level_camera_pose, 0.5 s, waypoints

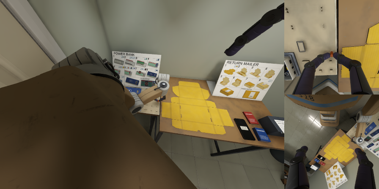R 201 84 105, 0 100 0, -50 0 87, 126, tips 0 -74 146, 0 74 147. L 132 647 435, 0 100 0, 99 0 -15, 6, tips 0 12 146, 0 -11 147. Base. Head 60 52. Camera 684, 0 79 61, 100 0 0
R550521276500600500450500587126t500500500i500500500 L533662359500600500599500485006t500500500i500500500 B500500500 E500500

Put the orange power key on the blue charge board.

L512654352502599513599500485000t500497498i500507498
